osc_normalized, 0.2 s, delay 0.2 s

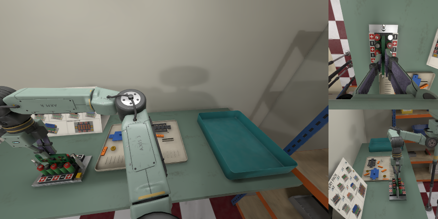R 568 432 150, 0 6 -100, 100 -1 0, 7. Base. Camera 243 -11 560, 81 -10 -58, -12 -99 0

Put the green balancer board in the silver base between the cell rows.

[0.000, 0.002, -0.015, 0.000, 0.000, 0.000, 1.00, 0.000, 0.000, 0.000]
